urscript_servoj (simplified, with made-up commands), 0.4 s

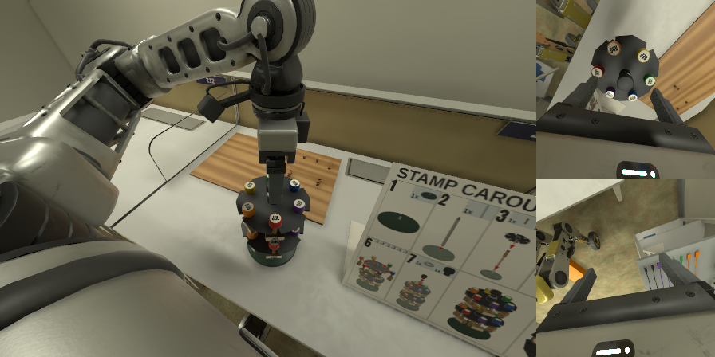R joints 105 33 65 109 72 101 34, 57 -571 282, 0 0 -100, 0 -100 0, 110. L joints 95 47 -71 128 -73 105 -155, 316 156 257, 1 0 -100, 85 53 1, 93. Torso joints 355. Base. Head 31 45. Camera 110 43 481, 61 37 -70, 52 -85 0
right: servoj([1.8343, 0.5723, 1.1355, 1.8981, 1.2631, 1.7659, 0.5924])
right: rq_move(0)
left: servoj([1.6581, 0.8242, -1.2411, 2.2321, -1.2813, 1.8401, -2.6996])
left: rq_move(40)
set_torso([0.355])
set_base([0.000, 0.000, 0.0000])
set_head([0.5493, 0.7792])

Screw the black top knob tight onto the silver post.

right: servoj([1.8334, 0.5720, 1.1372, 1.8987, 1.2639, 1.7650, 0.5925])
left: servoj([1.8035, 0.7956, -1.2310, 2.1458, -1.1461, 1.8935, -2.7092])
left: rq_move(0)
set_head([0.5473, 0.7791])
